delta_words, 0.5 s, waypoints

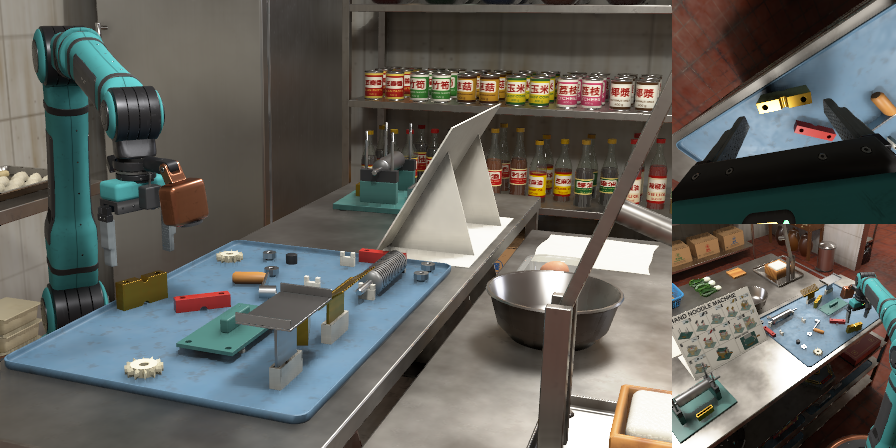R -319 401 1402, 0 100 0, 65 0 76, 104. Base. Camera 495, 0 25 97, 100 0 0

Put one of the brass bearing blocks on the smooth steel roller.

R left 1 down 50 away 2 B500500500
